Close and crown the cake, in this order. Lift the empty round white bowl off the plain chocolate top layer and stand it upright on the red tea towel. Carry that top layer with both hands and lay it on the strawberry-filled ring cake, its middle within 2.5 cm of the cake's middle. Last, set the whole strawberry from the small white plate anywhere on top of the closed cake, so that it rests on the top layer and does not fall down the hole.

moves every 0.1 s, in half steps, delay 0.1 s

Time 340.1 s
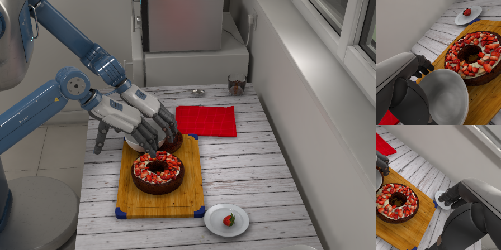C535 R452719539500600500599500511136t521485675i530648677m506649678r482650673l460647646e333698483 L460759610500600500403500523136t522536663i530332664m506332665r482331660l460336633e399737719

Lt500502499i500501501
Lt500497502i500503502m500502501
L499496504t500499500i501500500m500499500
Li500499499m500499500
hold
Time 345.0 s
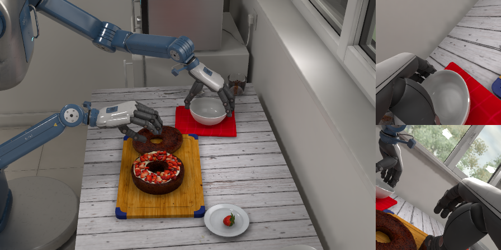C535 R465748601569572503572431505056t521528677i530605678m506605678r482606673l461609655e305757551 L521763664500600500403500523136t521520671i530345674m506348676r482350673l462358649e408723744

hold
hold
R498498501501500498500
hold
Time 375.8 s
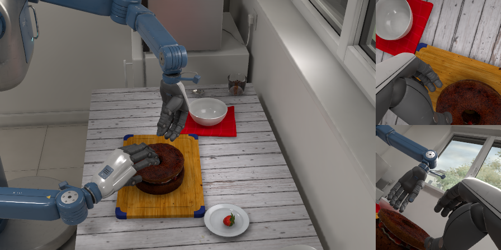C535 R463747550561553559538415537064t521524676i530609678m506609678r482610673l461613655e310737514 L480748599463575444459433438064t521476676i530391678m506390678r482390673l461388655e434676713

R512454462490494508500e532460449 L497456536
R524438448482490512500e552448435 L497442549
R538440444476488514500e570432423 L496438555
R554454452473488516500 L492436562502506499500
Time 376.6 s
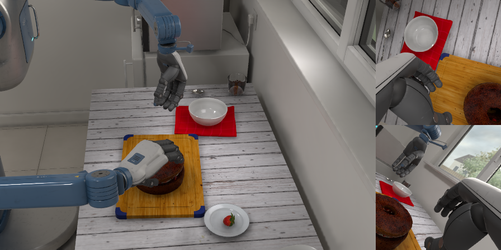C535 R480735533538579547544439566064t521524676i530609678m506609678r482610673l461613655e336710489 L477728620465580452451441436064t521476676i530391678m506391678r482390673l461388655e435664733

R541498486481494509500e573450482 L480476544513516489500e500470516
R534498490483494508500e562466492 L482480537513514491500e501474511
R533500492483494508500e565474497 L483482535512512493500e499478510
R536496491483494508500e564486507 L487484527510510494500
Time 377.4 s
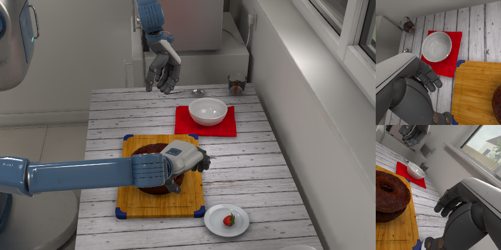C535 R497737527520594529541465584064t521524676i530609678m506609678r482610673l461613655e365695486 L471722635469590470434457438064t521476676i530391678m506391678r482390673l461388655e434653742

R539498492481492509500e584518541
R541498492481492509500e591516547
R546500491480492511500e597514555
R550504491478492511500e608506562
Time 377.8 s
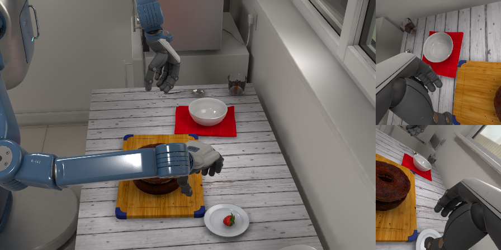C535 R506738524511598518538479590064t521524676i530609678m506609678r482610673l461613655e382699494 L471721635469591471434458438064t521476676i530391678m506391678r482390673l461388655e434652743

R554508490478490511500e612494569 L497498503
R562526494478490511500e610484575
R568550495481492509500
R560566499486496505500
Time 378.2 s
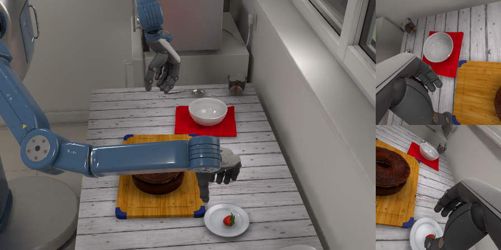C535 R517741521502600506533493594064t521524676i530609678m506609678r482610673l461613655e403698508 L471721636469591471434458438064t521476676i530391678m506391678r482390673l461388655e434652743

R549570503
R537562502
R526548503
R514526504
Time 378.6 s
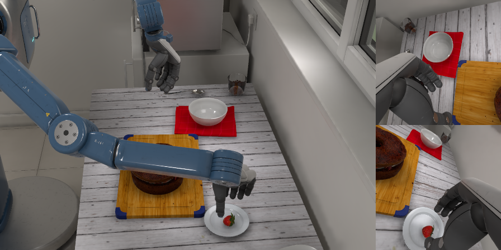C535 R529757521499600501531499595064t521524676i530609678m506609678r482610673l461613655e419693521 L471721636469591471434458438064t521476676i530391678m506391678r482390673l461388655e434652743

hold
R495500503
hold
hold
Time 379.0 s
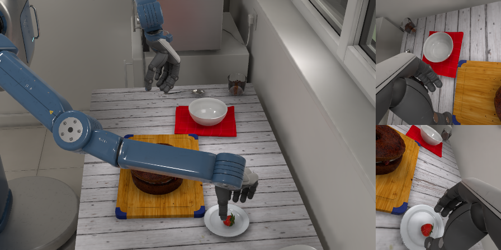C535 R531759521500600500531500595064t521524676i530609678m506609678r482610673l461613655e421692523 L471721636469591471434458438064t521476676i530391678m506391678r482390673l461388655e434652743

hold
hold
hold
hold
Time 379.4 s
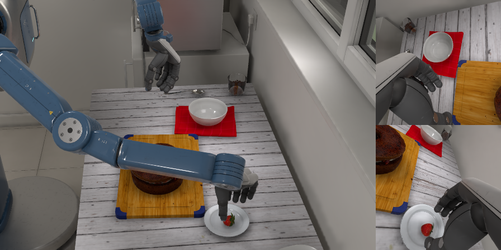C535 R531760521500600500531500595064t521524676i530609678m506609678r482610673l461613655e421693523 L471721636469591471434458438064t521476676i530391678m506391678r482390673l461388655e434652743

R495512503t500503500i500496499m500497500r500496500l500496500
R497530503t500501500i500499500m500500501l500495500
R498540506t500505500i500497500m500499500
R498536506500498500500t500502500m500498500
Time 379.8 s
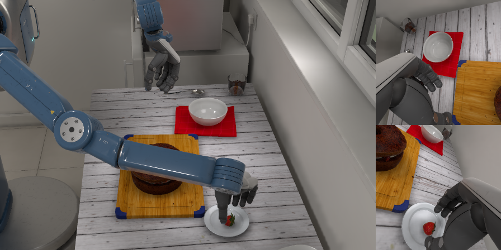C535 R531765521500600500531500595061t521525676i530607678m506608678r482606673l461609655e422693525 L471721636469591471434458438064t521476676i530391678m506391678r482390673l461388655e434652743

R497532505t500501500i500499500m500499500r500499500
R495524503t500503500i500498500m500497500
R493510502t500499500i500499500m500499500
Rt500503500i500498500m500499500
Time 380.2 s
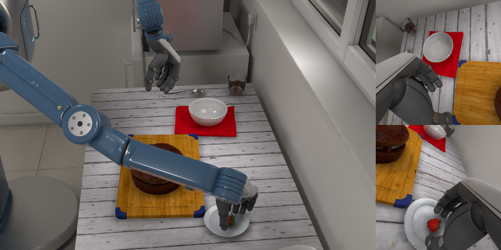C535 R532772521500600501531499595055t521528676i530605678m506606678r482605673l461608655e426691530 L471721636469591471434458438064t521476676i530391678m506391678r482390673l461388655e434652743

Rt500500501i499500500m500499500
Ri500501500
Rt500499500i500501500 L498498501
R492496506
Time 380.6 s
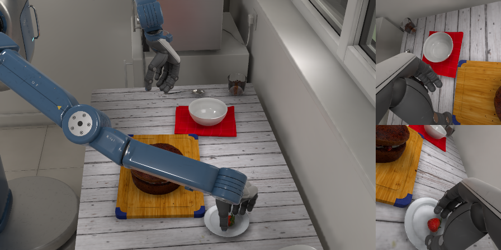C535 R532772521500600500531500595055t521529677i529604678m506605678r482605673l461608655e426691530 L471721636469591471434458438064t521476676i530391678m506391678r482390673l461388655e434652743

R490496508
R488494507
R488494505
hold
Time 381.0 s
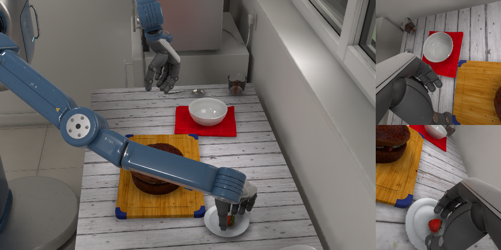C535 R531772521500600500531500595055t521528677i530605678m506604678r482605673l461608655e425693529 L471721636469591471434458438064t521476676i530391678m506391678r482390673l461388655e434652743

hold
hold
hold
R493496504
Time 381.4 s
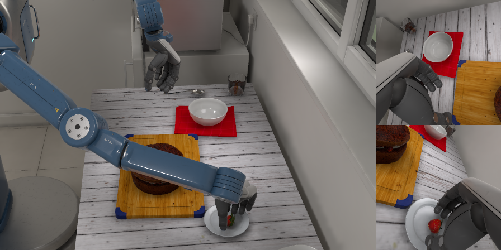C535 R531772521500600500531500595055t521528677i530605678m506604678r482605673l461608655e425693528 L471721636469591471434458438064t521476676i530391678m506391678r482390673l461388655e434652743

R493500504
R493504504
R495504505
R495504505
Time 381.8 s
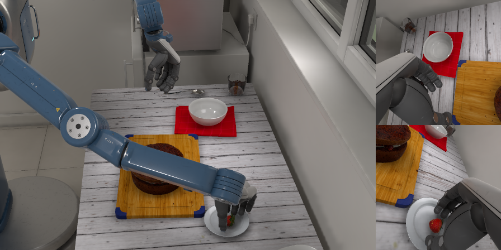C535 R531773521500600500531500595055t521528677i530605678m506604678r482605673l461608655e425693529 L471721635469591471434458438064t521476676i530391678m506391678r482390673l461388655e434652743

R493502504
R491504504
R491504504
R491494504
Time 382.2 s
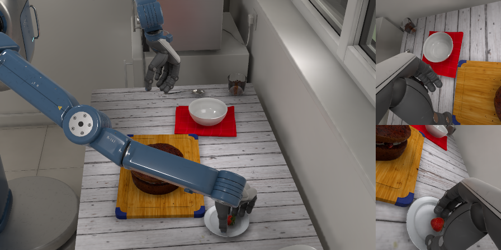C535 R531775521500600500531500595055t521529676i530605678m506604678r482605673l461608655e427692530 L471721636469591471434458438064t521476676i530391678m506391678r482390673l461388655e434652743

R491492504
hold
hold
hold
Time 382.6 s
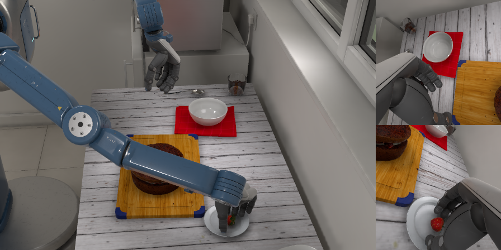C535 R531775521500600500531500595055t521529676i530605678m506604678r482605673l461608655e426692530 L471721635469591471434458438064t521476676i530391678m506391678r482390673l461388655e434652743

hold
hold
Rt500501500i500499500m500498500r500498500l500498500
Rt500504500i500495500m500495500r500495500l500495500
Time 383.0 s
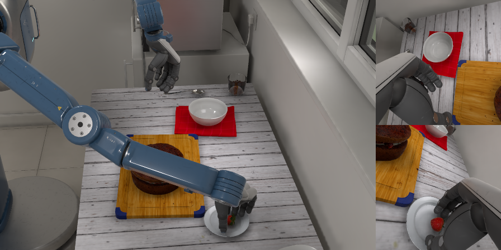C535 R531775521500600500531500595055t521529676i530605678m506604678r482605673l461608655e426692530 L471721636469591471434458438064t521476676i530391678m506391678r482390673l461388655e434652743

Rt500508500i500492500m500492500r500492500l500492500
Rt500510500i500490500m500490500r500490500l500490500
Rt500511500i500489500m500489500r500489500l500489500
Rt500510500i500489500m500489500r500489500l500489500
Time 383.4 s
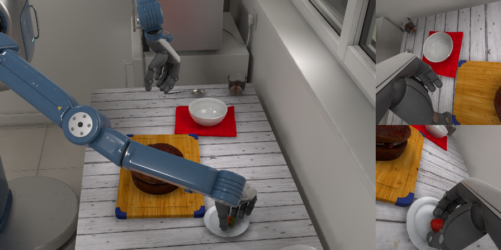C535 R531775521500600500531500595036t522538677i530595678m506594678r482595673l461598655e426692530 L471721635469591471434458438064t521476676i530391678m506391678r482390673l461388655e434652743

Rt500499500m500499500r500494500l500495500
Rt500502499i500501499m500499498l500498500
Rt500503498i500503499
Rt500507499i500500499m500495499l500499500
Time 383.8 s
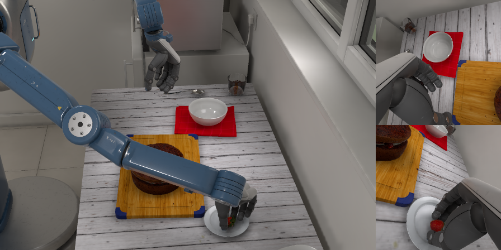C535 R531775521500600500531500595030t522539677i530588677m506593678r482587673l461590655e426692530 L471721636469591471434458438064t521476676i530391678m506391678r482390673l461388655e434652743

Ri500498500r500497500l500497500
hold
hold
Rt499504499
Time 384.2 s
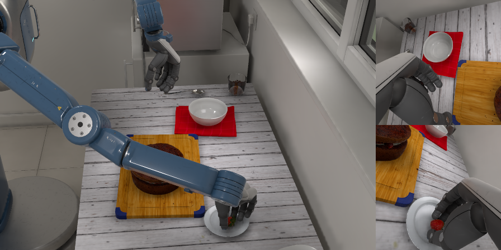C535 R531774521500600500531500595028t522541677i530587677m505592679r482585673l461588655e426692530 L471721635469591471434458438064t521476676i530391678m506391678r482390673l461388655e434652743

hold
R491494504
hold
hold
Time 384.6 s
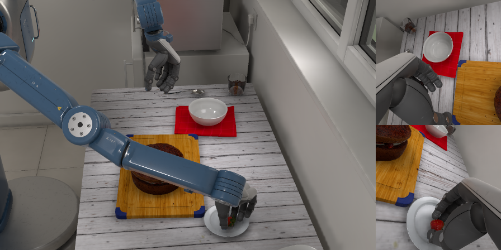C535 R531774521500600500531500595027t522541677i530587677m505592679r482584673l461587655e426692530 L471721636469591471434458438064t521476676i530391678m506391678r482390673l461388655e434652743

R493494504
hold
hold
hold
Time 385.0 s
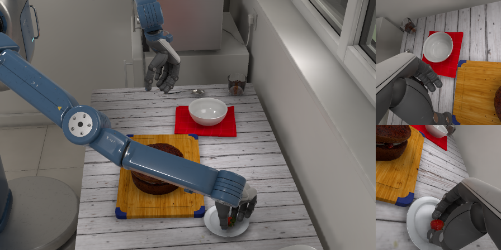C535 R531774521500600500531500595027t522541677i530587677m505592679r482584673l461587655e426692530 L471721636469591471434458438064t521476676i530391678m506391678r482390673l461388655e434652743

hold
hold
hold
hold
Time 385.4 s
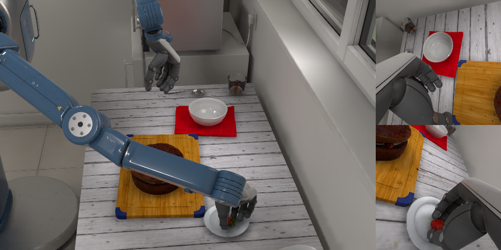C535 R531774521500600500531500595027t522541677i530587677m505592679r482584673l461587655e426692530 L471721635469591471434458438064t521476676i530391678m506391678r482390673l461388655e434652743

hold
hold
hold
hold
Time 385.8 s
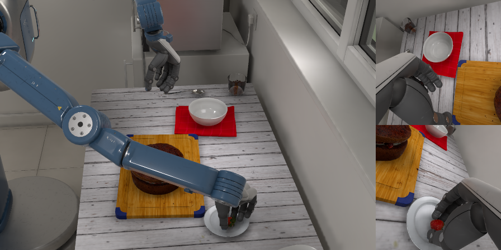C535 R531774521500600500531500595027t522541677i530587677m505592679r482584673l461587655e426692530 L471721636469591471434458438064t521476676i530391678m506391678r482390673l461388655e434652743

hold
hold
Rt498504499m501495498
hold
hold
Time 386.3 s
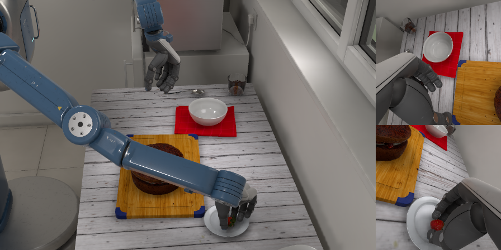C535 R531774521500600500531500595027t522541677i530587677m506592679r482584673l461587655e426692530 L471721636469591471434458438064t521476676i530391678m506391678r482390673l461388655e434652743

hold
hold
hold
hold
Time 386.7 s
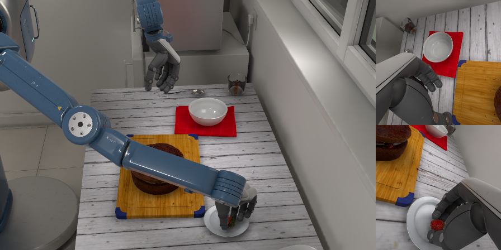C535 R531774521500600500531500595028t521541677i530587677m506592679r482584673l461587655e426692530 L471721636469591471434458438064t521476676i530391678m506391678r482390673l461388655e434652743

hold
hold
hold
hold
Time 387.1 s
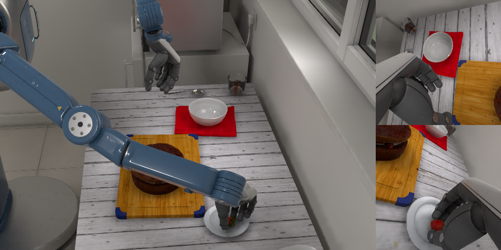C535 R531774521500600500531500595028t521541677i530587677m506592679r482584673l461587655e426692530 L471721636469591471434458438064t521476676i530391678m506391678r482390673l461388655e434652743

hold
hold
hold
hold
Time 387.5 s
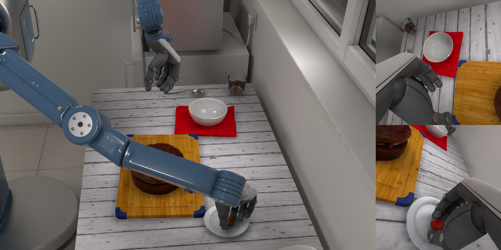C535 R531774521500600500531500595028t521541677i530587677m506592679r482584673l461587655e426692530 L471721635469591471434458438064t521476676i530391678m506391678r482390673l461388655e434652743

hold
hold
hold
hold
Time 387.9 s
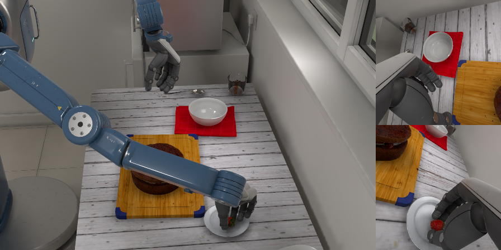C535 R531774521500600500531500595028t521541677i530587677m506592679r482584673l461587655e426692530 L471721635469591471434458438064t521476676i530391678m506391678r482390673l461388655e434652743

hold
hold
hold
hold
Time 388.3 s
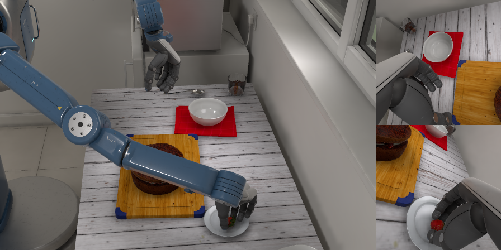C535 R531774521500600500531500595028t521541677i530587677m506592679r482584673l461587655e426692530 L471721635469591471434458438064t521476676i530391678m506391678r482390673l461388655e434652743

hold
Rt500504499m500495498
hold
hold
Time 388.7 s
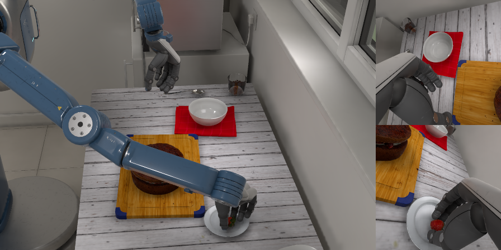C535 R531774521500600500531500595028t521541677i530587677m506592679r482584673l461587655e426692530 L471721636469591471434458438064t521476676i530391678m506391678r482390673l461388655e434652743

hold
hold
hold
hold
